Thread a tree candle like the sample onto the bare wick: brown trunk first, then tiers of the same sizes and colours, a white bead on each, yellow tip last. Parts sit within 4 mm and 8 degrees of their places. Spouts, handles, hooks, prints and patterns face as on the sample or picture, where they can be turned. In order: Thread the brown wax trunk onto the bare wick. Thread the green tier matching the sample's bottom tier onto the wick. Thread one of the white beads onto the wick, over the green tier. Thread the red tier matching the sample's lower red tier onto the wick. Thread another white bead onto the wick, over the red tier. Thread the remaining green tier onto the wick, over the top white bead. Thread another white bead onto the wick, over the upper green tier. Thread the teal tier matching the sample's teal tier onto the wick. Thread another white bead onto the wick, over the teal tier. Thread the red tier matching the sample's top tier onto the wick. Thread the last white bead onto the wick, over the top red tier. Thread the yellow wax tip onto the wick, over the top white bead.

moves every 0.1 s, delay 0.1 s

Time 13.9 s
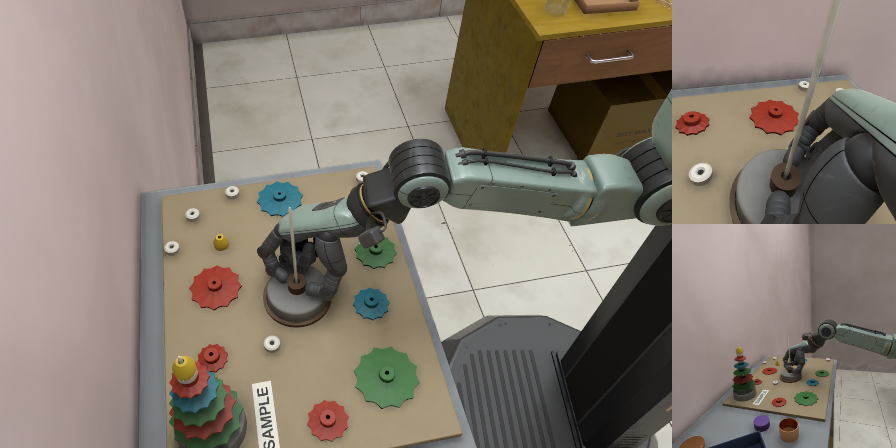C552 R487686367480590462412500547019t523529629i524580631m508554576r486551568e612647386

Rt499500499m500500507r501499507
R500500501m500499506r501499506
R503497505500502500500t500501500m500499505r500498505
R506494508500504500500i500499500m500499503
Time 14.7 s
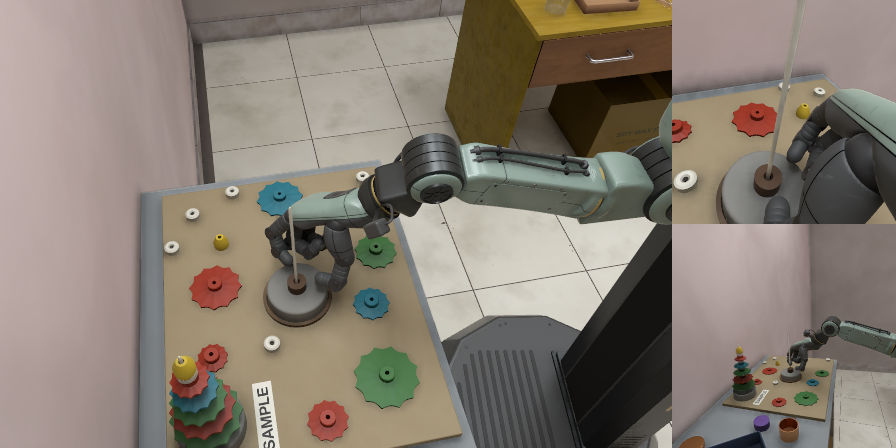C552 R490682371475591465418500558024t522526629i523586630m508553589r486548579e616647386

R513489495501515499500t500500499i500499500m500500501
R515490491501515499500t500499500i500499500m500500501
R519493484501514498500t501503499i501494499m500500498r500501498
R523497476501512498500t500500501i500499500m500500499r500500501
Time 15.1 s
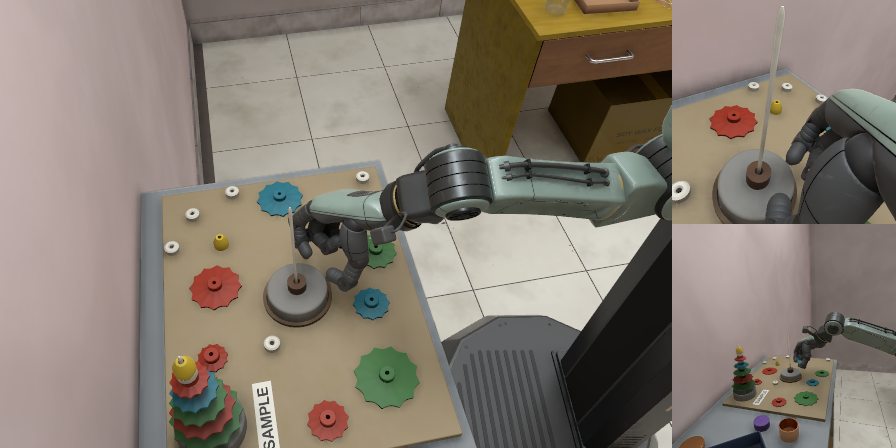C552 R496677369468591473434500575021t522529628i523584630m508553590r486548579e618647388

R526501469501508498500t500501500i500499500r500500501
R529504464501505498500i500503501m500500501
R531507463501503498500m500500501
R532509463501502497500i500501500
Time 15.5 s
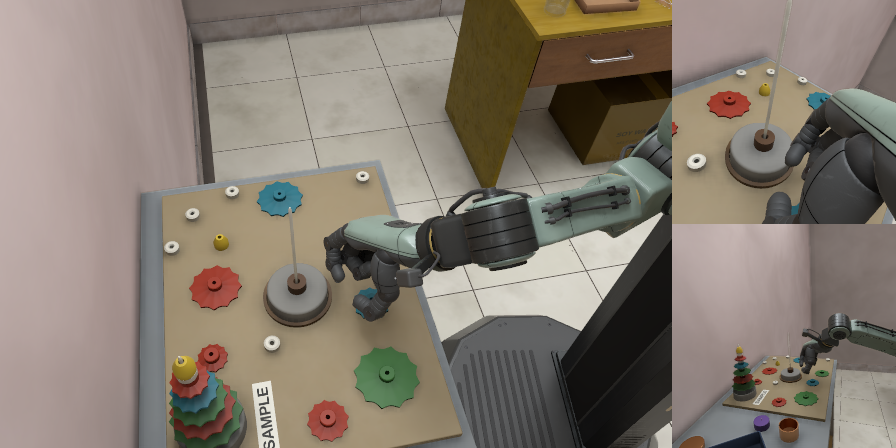C552 R508676357466592479446499584018t522530628i523581630m508553589r486548580e617647391

R531510466500500497500
R528510471
R521508479500498498500
R514506487
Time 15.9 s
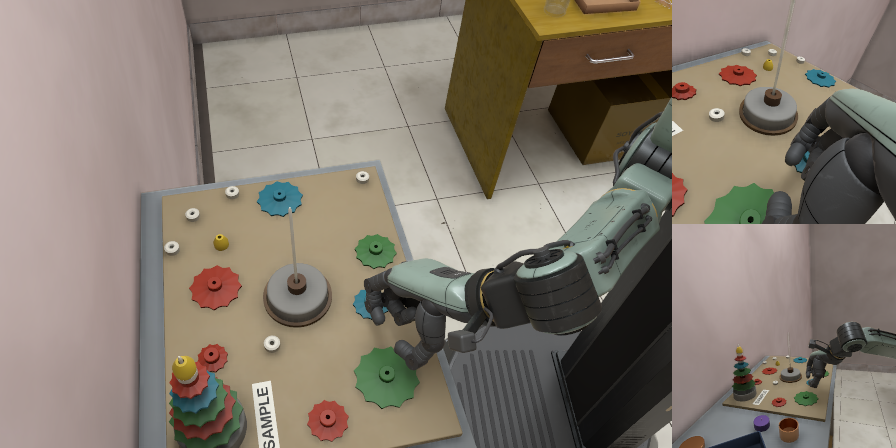C552 R521680342467593481448499585018t522530628i523582630m508553589r486548580e615647392

R507504493
hold
hold
hold
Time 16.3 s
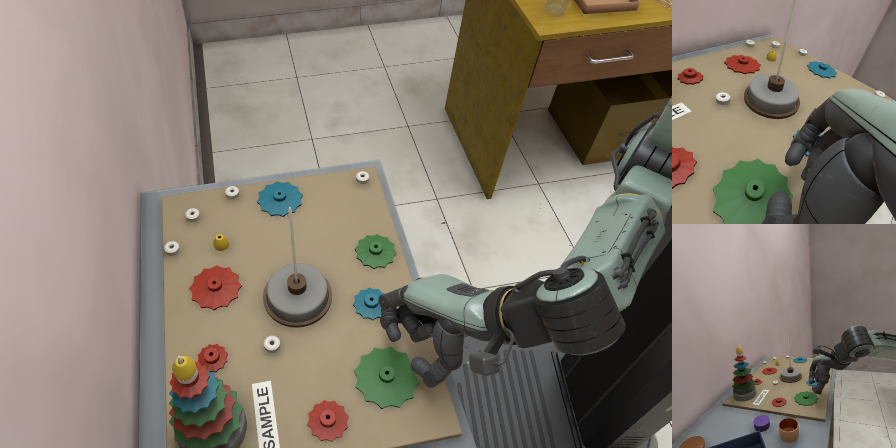C552 R525682339469593481447499585018t522530628i523582630m508553589r486548580e614647392

R497504498500499500500
R493509496
R490512494
R489514493
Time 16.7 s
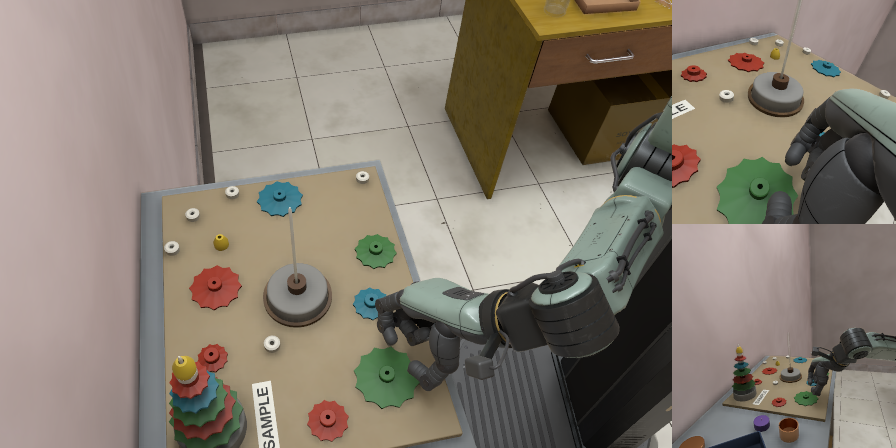C552 R523684338469593481446500584018t522530628i523582630m508553589r486548580e614647392

R492515494
R495514496t500501500i500499500
R497510498t500504500i500495500
R498506499
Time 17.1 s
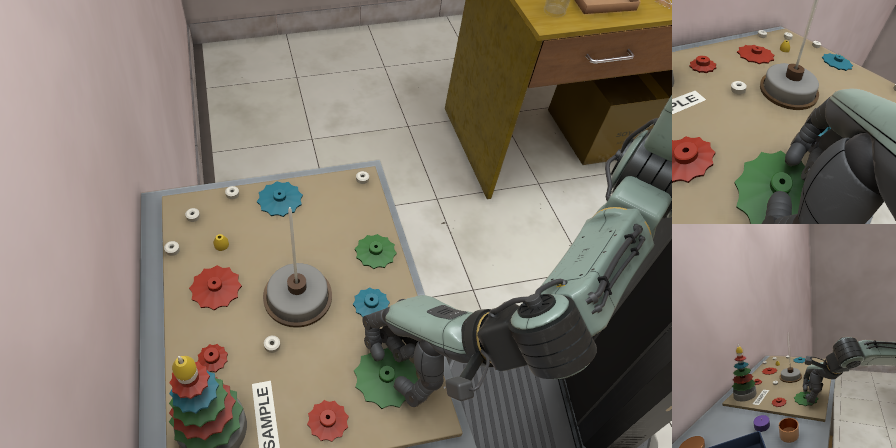C552 R520690335469593481446499584018t522531628i523582630m508553589r486548580e611647389

R499503500t500504500i501495500
Ri501495500
R501501500
Rt500502500i500496500
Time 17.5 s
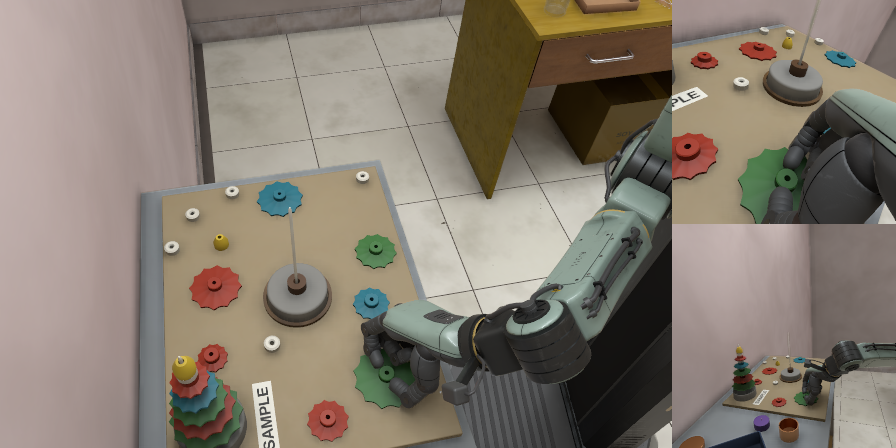C552 R519692335469593481446500584010t523535628i524576630m508553589r486548580e611647388

Rt500502500i500501500
Rt500503501
Rt500501500i500497499
Rt500505498i501491497m500500497r500500497
Rt500510495i502486494m500500496
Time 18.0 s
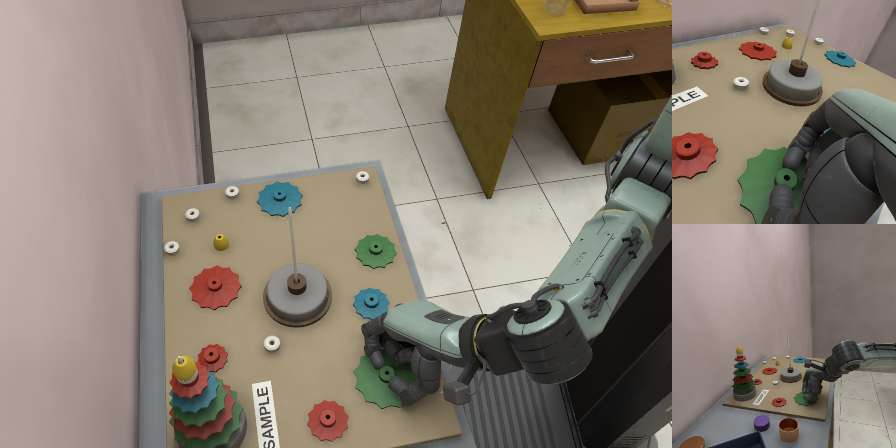C552 R519692335469593481446500584007t523538628i524576630m508553589r486548580e611647389

Rt501512495i503486494m500500496r500500496
Rt501513494i503486493m500500496r500500496
Rm500500496
R500500500m500500496r500501497
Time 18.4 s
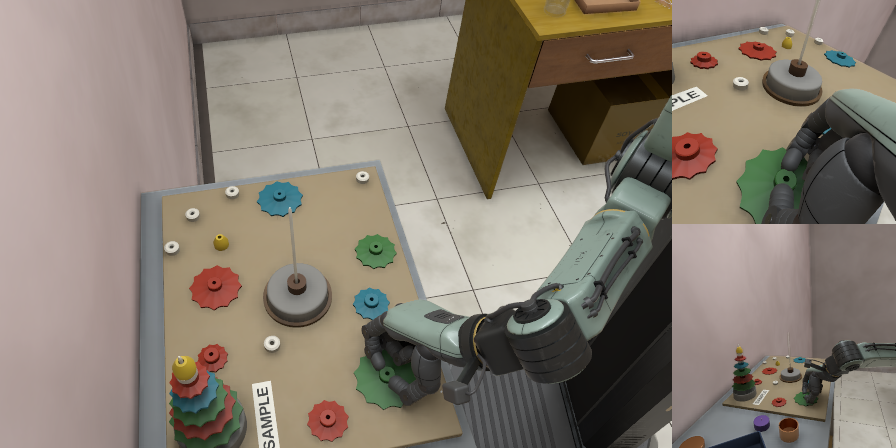C552 R519692335469593481446500584006t523538628i525573630m508553584r486548575e611647389

R499495501m500500496r500501497
R498487502500499500500t501511495i502488494m500500496r500501497
R495475504500498500500t501507497i501492496m500500497r500501497
R492466507500497500500t501505498i500494497m500501497r500501497
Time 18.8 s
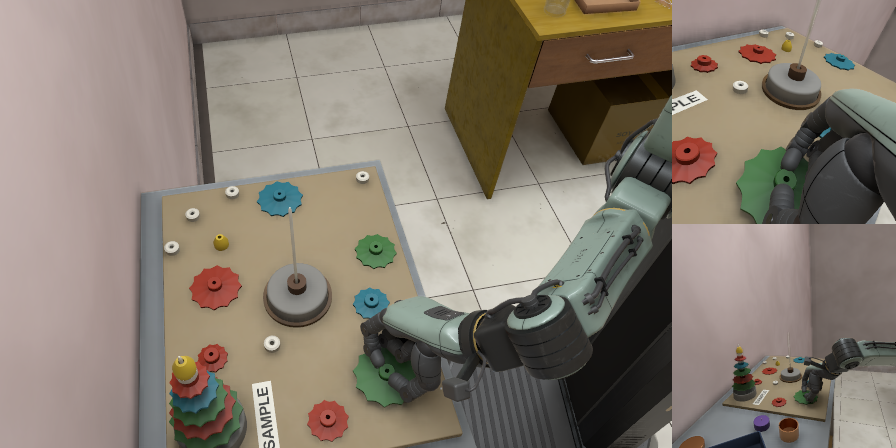C552 R519689335469593480446500584006t522538628i525573630m508553579r486549571e611647389

R489459510500495500500
R487456512500494500500t501507497i500492496r500501498
R486455514500494500500t501509497i501491496
R484455515500494500500t501510496i502490495
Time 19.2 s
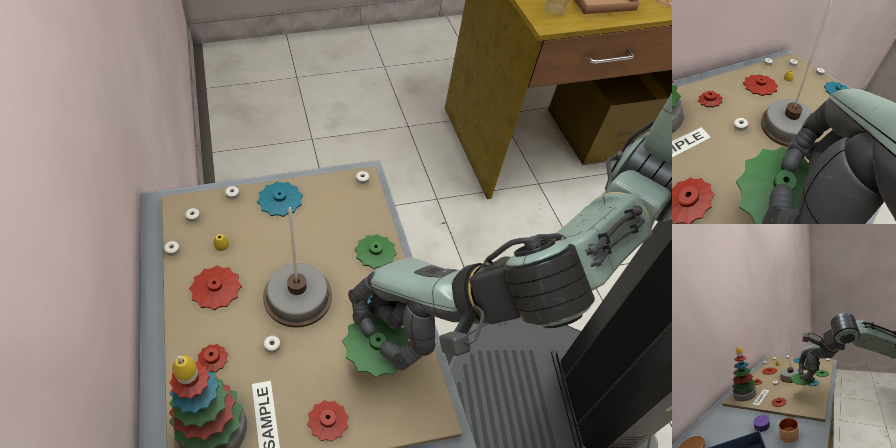C552 R514672339471593478440500580007t523537628i524573630m508554576r486551568e611647387

R483456516500494501500t501512495i502488494r500501500
R482457516500493501500t501513494i502487493
R481458518500493500500t502514494
R479460521501493500500t502515494i503485493
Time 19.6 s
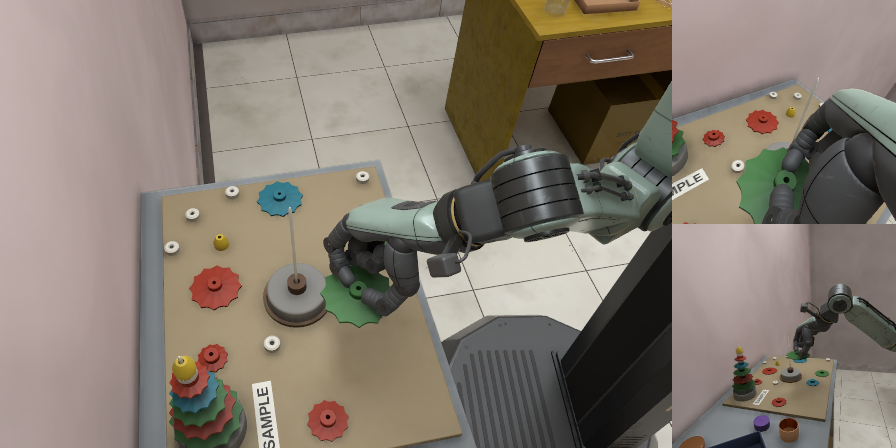C552 R507652346473593474432500573007t522538628i524573630m508554576r486552567e605647383

R476465523501492500500
R473471526500492500500
R471483529500494501500
R473495529500495501500
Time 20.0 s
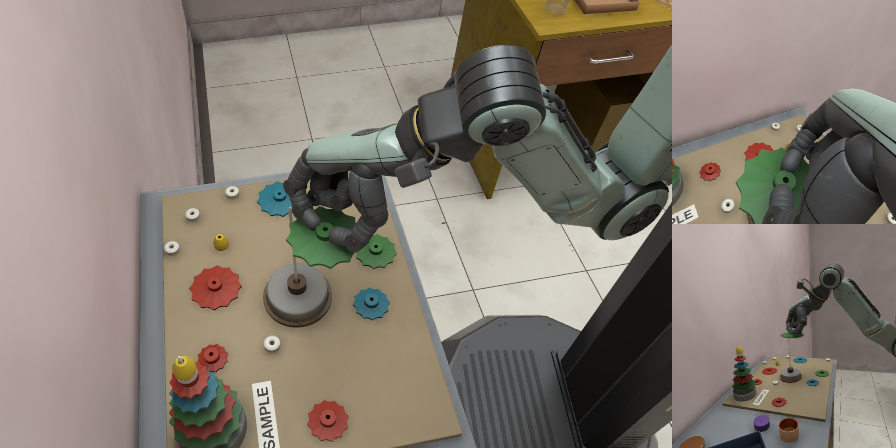C552 R497636357477593471423501564007t522538629i524573631m508554576r486552567e591645379

R480503522500496501500
R487506513
R494504506
R499502501501500500500t502513494i502487493
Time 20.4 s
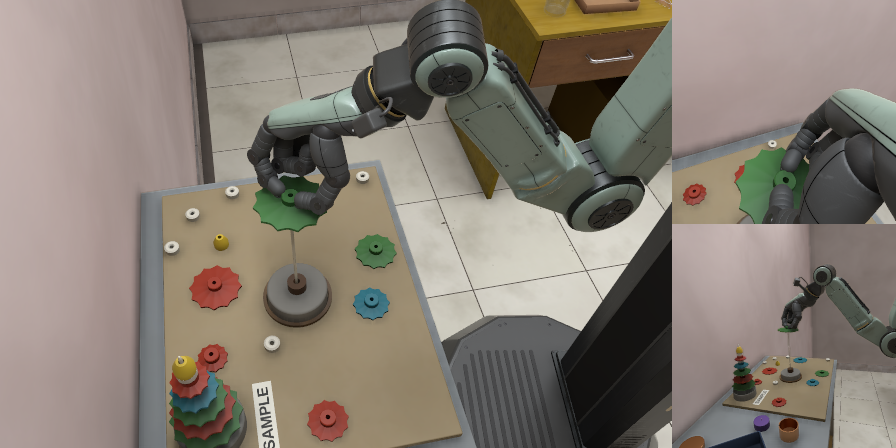C552 R487636367479593470419501559007t522538629i525573631m508554576r486552567e586644381

Rt501509496i501491495m500501499
Rt501507497i501493496
hold
R501503500
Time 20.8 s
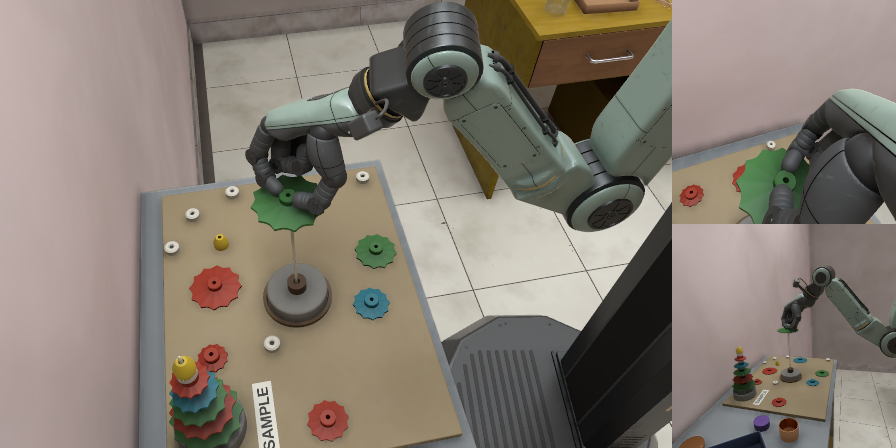C552 R487636367479593471419500559007t523538629i524573631m508555575r486552567e586644381

R502506500m500499500
R501507500
R500507500
R499507500
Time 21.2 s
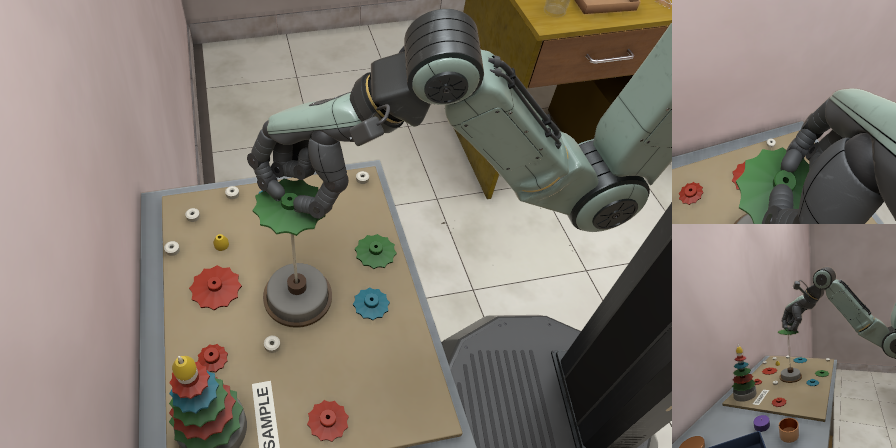C552 R487638367479593471419500559007t523538629i524573631m508554575r486552567e588645381

R499507500
hold
hold
hold
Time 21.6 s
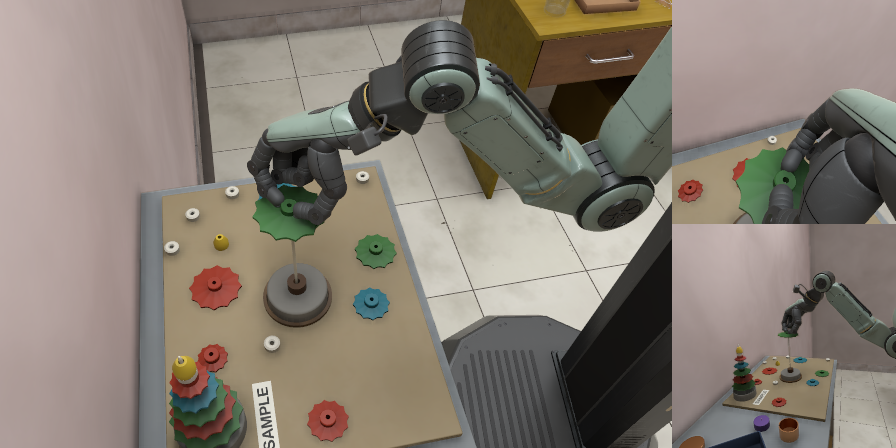C552 R487641367479593471419500559007t523538629i524573631m508554575r486552567e590645382

R500508500
R500518500
R500528500
R500535500
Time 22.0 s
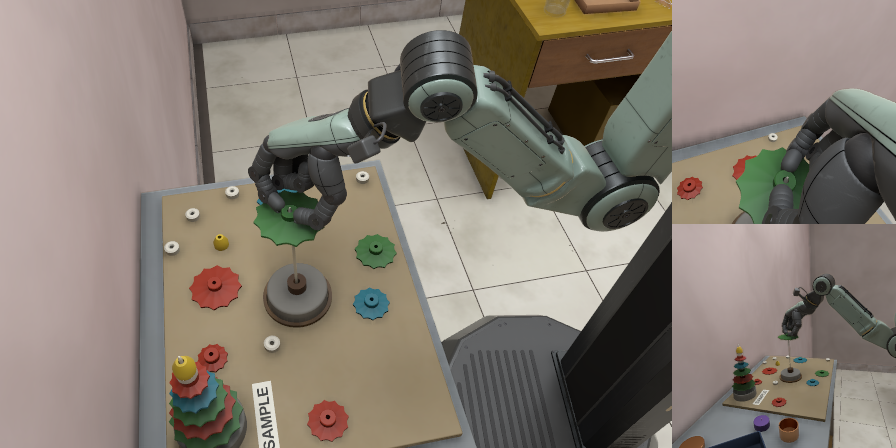C552 R487645367479593471419500559007t523538629i524573631m508554575r486552567e593646382

R500540500
R500542500t501508496i501492496
R500542500t501510495i501490495
R500539500t502512495i502489495
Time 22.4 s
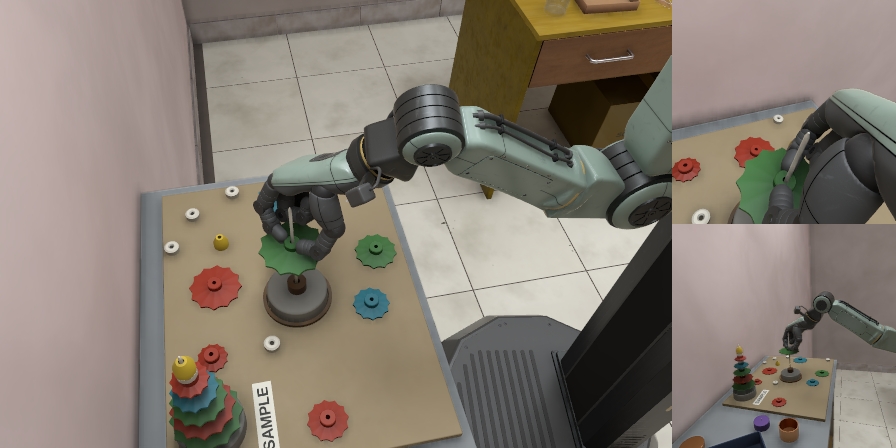C552 R487662367479593471419500559007t523537629i524573631m508554575r486552567e602647384

R501532501t502510495i502490495
R501526501t501509496i501491496
R500519500t501510496i501490495
R500512500t500506497i501494497
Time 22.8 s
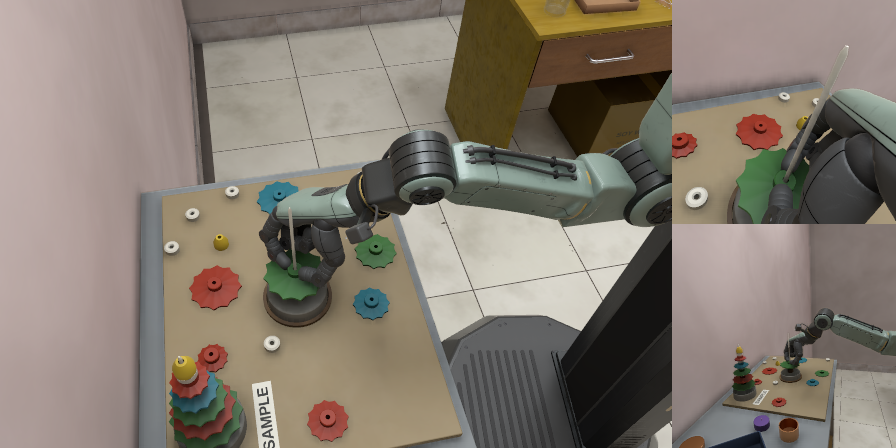C552 R487677367479593471419500559007t523537629i524573631m508554575r486552567e608647385

R500506500t500502499i500498499
Rt500499500i500501500
hold
Rt500499500i500501500
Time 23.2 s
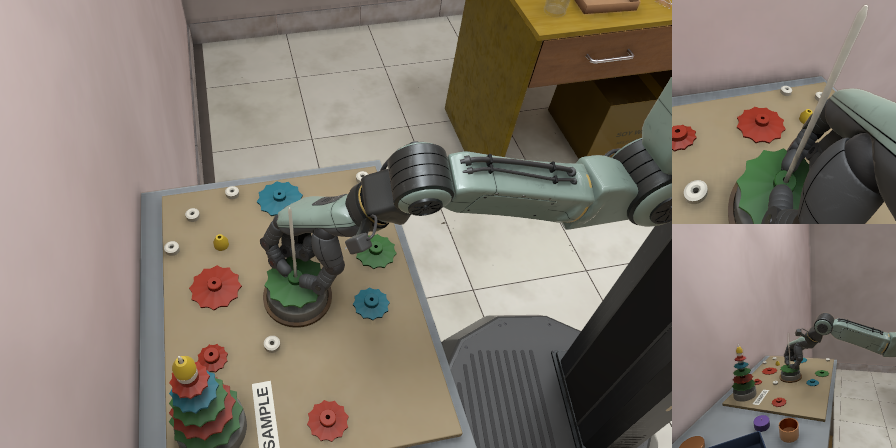C552 R487680367478593471419500559008t523537629i524573631m508554575r486552567e609647385

R500500500t500499500i500501500
R500499500t500496501i500503500
Rt500492501i499509499m500499504r500498503
R500499500m500499507r500497507
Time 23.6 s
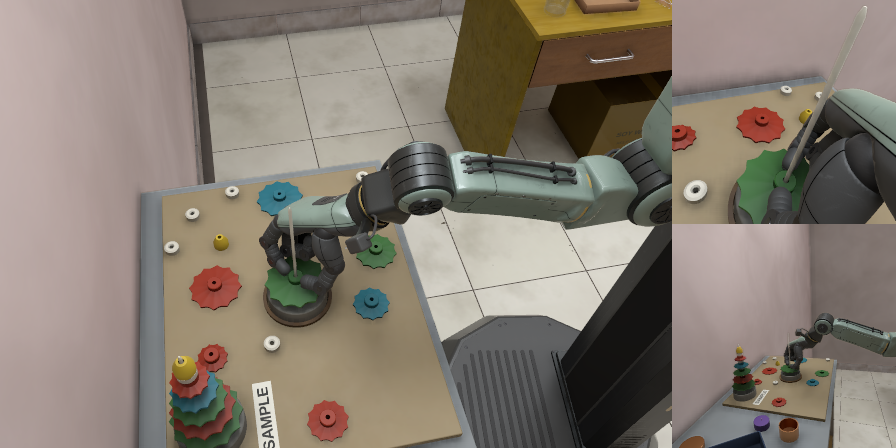C552 R487680367479593471419500559013t523533629i524576631m508554575r486552567e609647385

Rt499498499i499505499m500501508r501497508
Ri500501500m500500507r500499507
R501499501m500500506r500500505
R503497508t500501500m500499505
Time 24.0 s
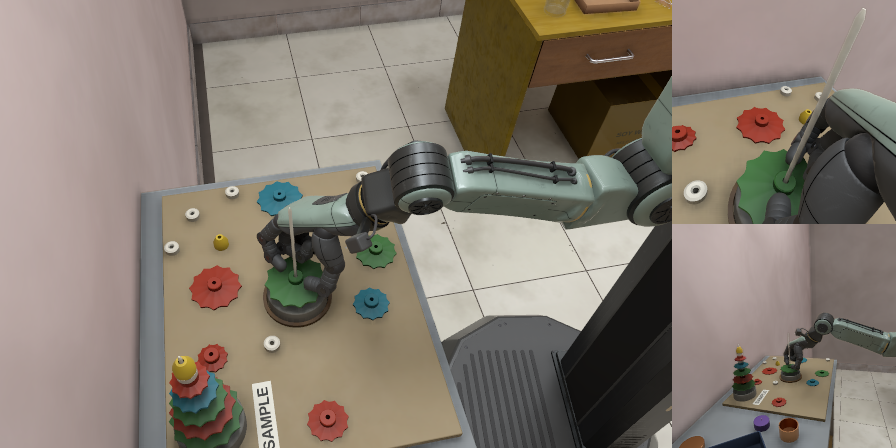C552 R487680367479593471419500559020t522529629i523583630m508553585r486549577e609647385

R505495518500501500500r500500502
R501494531499504501500
R495494542498506501500m500500501
R487498546498507501500
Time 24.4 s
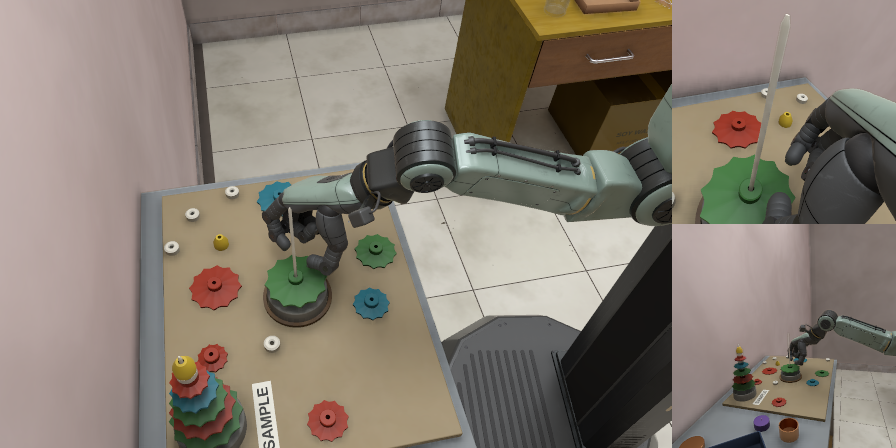C552 R488678377477593470422500562019t522530629i523583630m508552589r486549579e611647386

R480501545499508502500
R477503544499509502500
R475503543499509502500
R475504542499508502500
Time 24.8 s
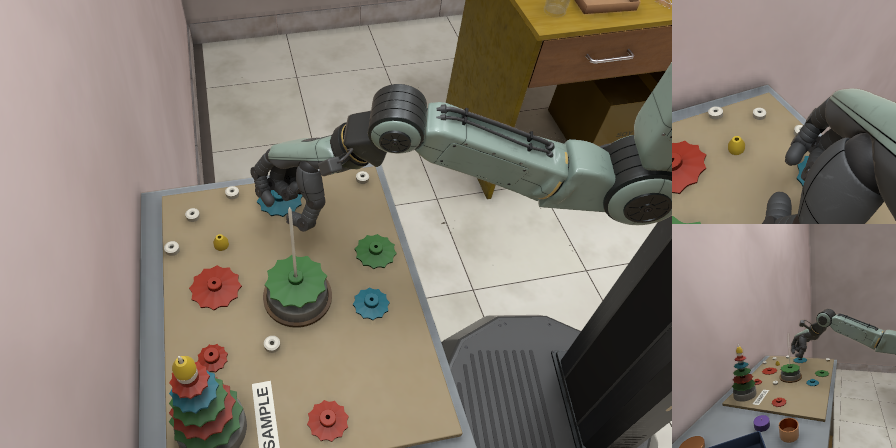C552 R479678398471591471430501571019t522530629i523583630m508552590r486549579e604647386

R474504541499508502500
R475505539500508502500
R476506535500507502500
R482505526500505501500
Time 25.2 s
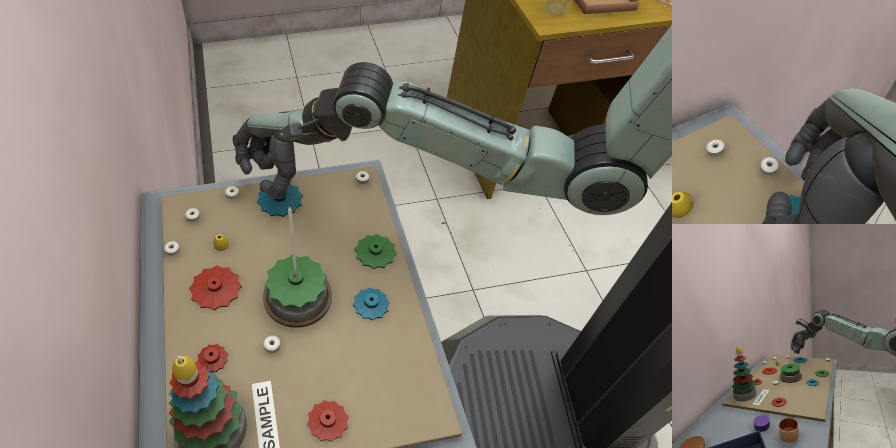C552 R467680416465590472438500579019t522530629i523583630m508552590r486549579e593646389

R489504516
R494502507
R498501501501501500500
R500500499
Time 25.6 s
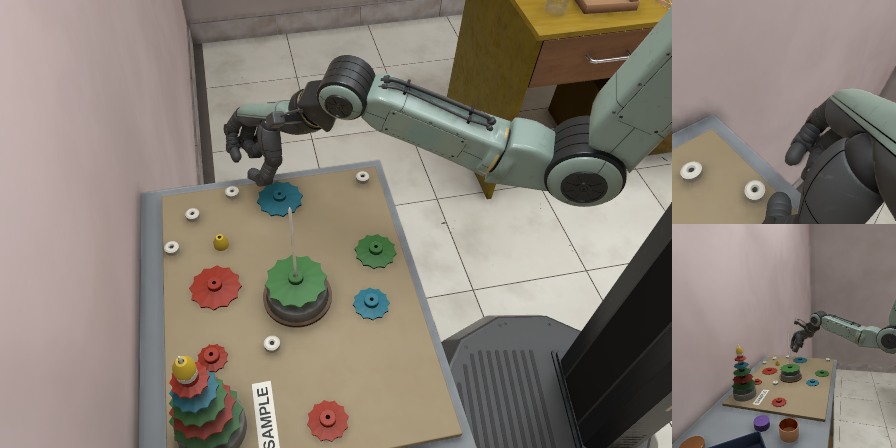C552 R463682422464589473441500580019t522530629i523583630m508552590r486549579e587644392

hold
hold
R496504497
R492509495
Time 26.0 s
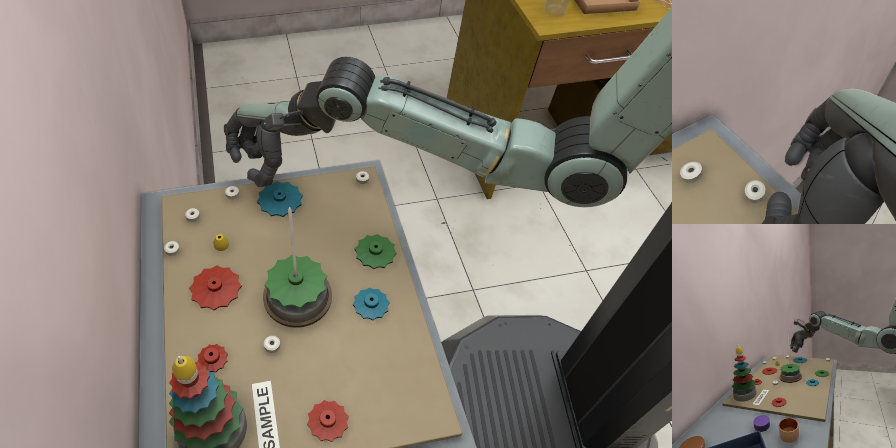C552 R463682422464590474441500581019t522530629i523583630m508552590r486549579e587644392

R489514492
R488516491
R491517493
R494516495t500501500i500498500
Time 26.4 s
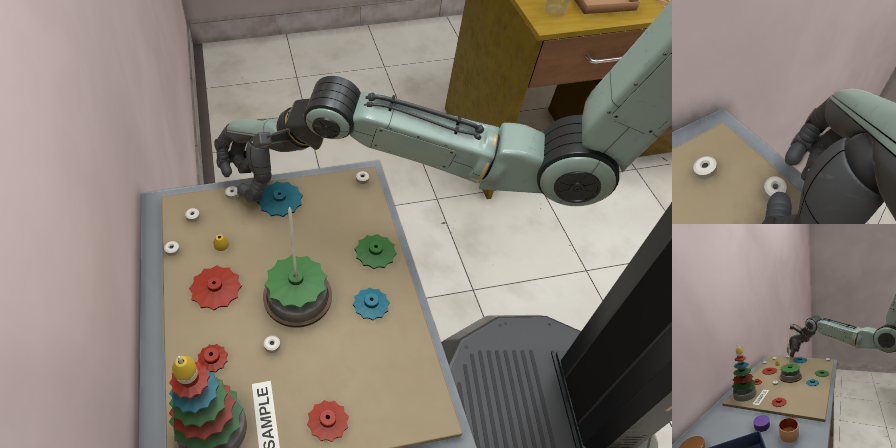C552 R458689419464590474441500581019t522530629i523583630m508552590r486549579e584644392

R496511497t500505500i500495500
R498507499
R500504500i501495500
Ri501495500
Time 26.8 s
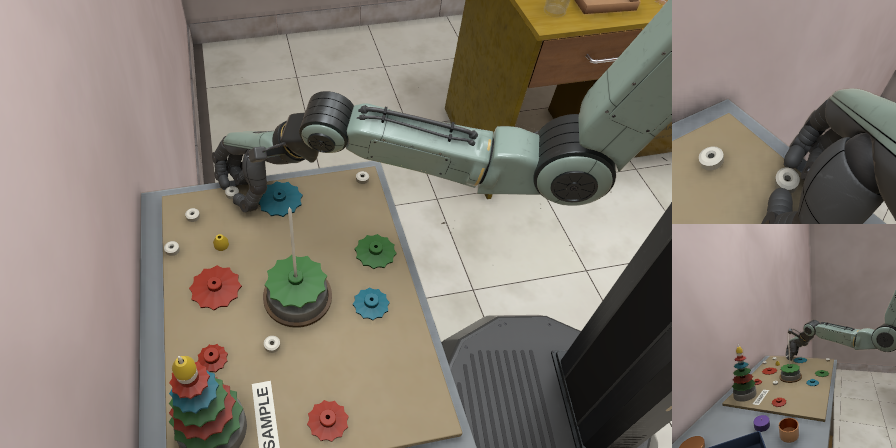C552 R456693417464590474441500581013t522534629i523578630m508552590r486549579e582643391

Rt500502500i501495500
Rt500502500i501495500
Rt500503500i500495500
Rt500501499i500498499
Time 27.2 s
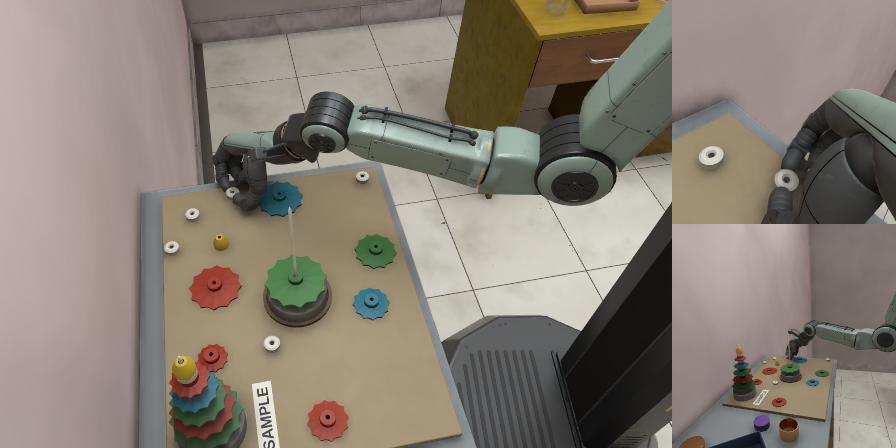C552 R457693417464590474441500581009t523535629i524573631m508552590r486549579e582643391

Rt500507497i501494496m500500497r500500497
Rt501513494i502489493m500499496
Rt501514494i502488493m500500496r500500496
Rt501512496i502488495m500500496r500500497
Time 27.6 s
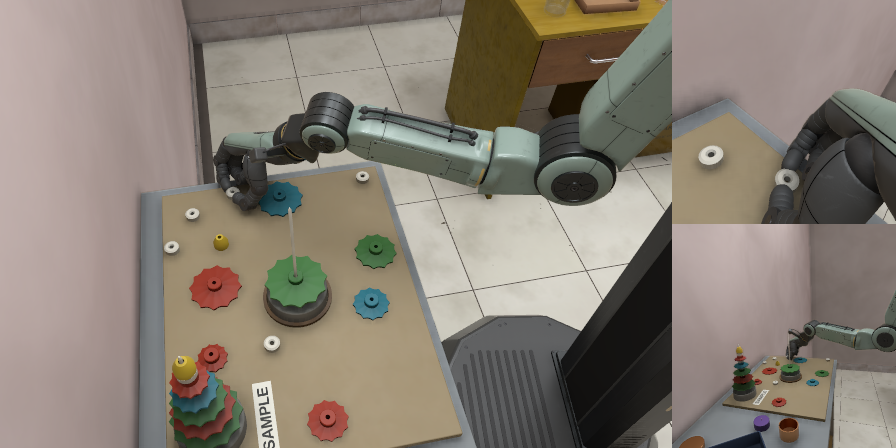C552 R457693417464590474441500581006t523537628i524572630m508552586r486549577e582643391

R500499500t500507498i501492497m500500496r500500497
R501493499t500505499i501494498m500500496r500500497
R503485496m500500496r500501497
R508474490500498500500m500500496r500501497
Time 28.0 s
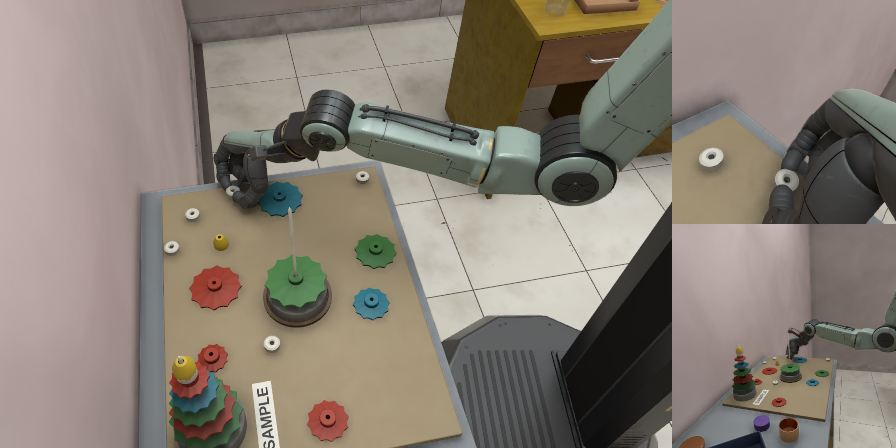C552 R457691417464590474441500581006t522537629i524572631m508552581r486549573e582643391

R513466484500497500500
R517461479500497500500t500507497i501493497m500501497r500501497
R519459475499496500500t501508497i502492496
R521460474499495500500t501510496i502490495m500501498r500501498
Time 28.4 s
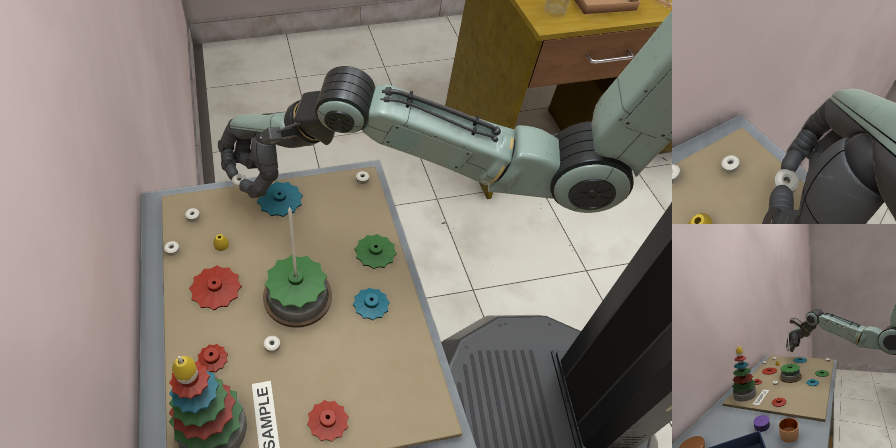C552 R463676410465590473438499579007t522537629i524572631m508553577r486550569e587645389

R521460473500495500500t501511495i502489494m500501499r500501499
R522461471500495499500t502513494i502488493
R522462469499494499500t502514494i503486493
R522463468499494499500
